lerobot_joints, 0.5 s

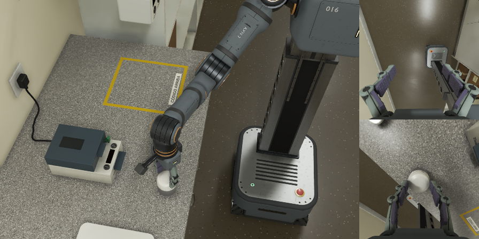R joints 45 29 62 21 -109 -154, 583 -449 78, 1 -1 -100, -65 -76 0, 54. L joints 0 138 117 135 -71 19, 405 337 294, 0 0 -100, 0 -100 0, 106. Torso joints 777. Camera 1183 -308 1156, -60 -10 -79, -18 98 1
{"right_j1.pos": 45.2, "right_j2.pos": 29.0, "right_j3.pos": 61.7, "right_j4.pos": 21.0, "right_j5.pos": -108.7, "right_j6.pos": -153.9, "right_grip.pos": 51, "left_j1.pos": 0.3, "left_j2.pos": 137.7, "left_j3.pos": 116.7, "left_j4.pos": 134.6, "left_j5.pos": -70.9, "left_j6.pos": 18.6, "left_grip.pos": 100, "t1.pos": 777.2}

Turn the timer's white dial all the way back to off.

{"right_j1.pos": 16.5, "right_j2.pos": 39.8, "right_j3.pos": 107.2, "right_j4.pos": 29.3, "right_j5.pos": -104.3, "right_j6.pos": -133.1, "right_grip.pos": 100, "left_j1.pos": 0.5, "left_j2.pos": 137.5, "left_j3.pos": 117.0, "left_j4.pos": 134.3, "left_j5.pos": -70.9, "left_j6.pos": 18.9, "left_grip.pos": 100, "t1.pos": 778.0}
